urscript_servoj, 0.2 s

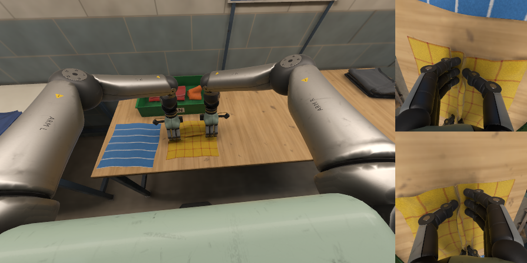R joints 93 12 -123 70 -68 25 -32, 546 -116 21, -25 -1 -97, -97 -1 25, 11, tips 0 -15 144, 23 14 146, 0 14 146, -23 13 147. L joints 91 9 -118 69 -71 22 -28, 540 84 21, -24 0 -97, 97 3 -24, 3, tips 0 11 145, 23 -10 147, 0 -10 146, -23 -9 146. Torso joints 737. Base. Head -5 55. Camera 129 -7 652, 57 -5 -82, -9 -100 0
servoj([1.6210, 0.2012, -2.1389, 1.2207, -1.1954, 0.4355, -0.5622]) # right
rq_move(233) # right
set_thumb([0.000, -0.015, 0.144]) # right
set_index([0.023, 0.014, 0.146]) # right
set_middle([0.000, 0.014, 0.146]) # right
set_ring([-0.023, 0.013, 0.147]) # right
servoj([1.5873, 0.1655, -2.0659, 1.2091, -1.2321, 0.3893, -0.4889]) # left
rq_move(248) # left
set_thumb([0.000, 0.011, 0.145]) # left
set_index([0.023, -0.010, 0.147]) # left
set_middle([0.000, -0.010, 0.146]) # left
set_ring([-0.023, -0.009, 0.146]) # left
set_torso([0.737])
set_base([0.000, 0.000, 0.0000])
set_head([-0.0883, 0.9611])

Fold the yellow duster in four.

servoj([1.6256, 0.2384, -2.1219, 1.2915, -1.1721, 0.3760, -0.5251]) # right
rq_move(215) # right
set_thumb([0.000, -0.021, 0.145]) # right
set_index([0.023, 0.015, 0.146]) # right
set_middle([0.000, 0.016, 0.146]) # right
set_ring([-0.023, 0.015, 0.147]) # right
servoj([1.5894, 0.1872, -2.0549, 1.2620, -1.2170, 0.3458, -0.4645]) # left
rq_move(234) # left
set_thumb([0.000, 0.016, 0.145]) # left
set_index([0.023, -0.012, 0.147]) # left
set_middle([0.000, -0.011, 0.146]) # left
set_ring([-0.023, -0.011, 0.147]) # left
set_base([0.000, 0.000, 0.0001])
